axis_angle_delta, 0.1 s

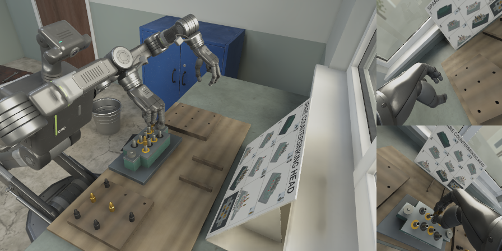R 517 12 140, 2 -2 -100, 100 -4 2, 6, tips 14 35 124, 23 53 125, 6 57 125, -11 43 56, -22 42 52. L 564 346 164, 0 0 -100, -100 4 0, 37, tips 15 -21 124, 24 -72 125, 6 -73 125, -10 -40 66, -21 -39 60. Base. Camera 875 -550 633, -31 74 -60, 91 42 5

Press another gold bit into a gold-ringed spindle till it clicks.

right position: 0.0 0.0 -0.1; rotation: -0.89 0.46 -0.02 0.1; gripper: 0.0; thumb: -0.1 0.7 -0.2; index: -0.1 -0.2 0.0; middle: 0.0 -0.5 -0.2; ring: 0.0 0.0 0.0; little: 0.1 -0.1 0.1
left position: 0.0 0.0 0.0; gripper: 3.6; thumb: 0.1 0.0 0.0; index: 0.0 0.0 0.1; middle: -0.1 0.1 0.0; ring: 0.0 0.0 -0.1; little: 0.0 0.0 -0.1
base: 0.0 0.0 0.0
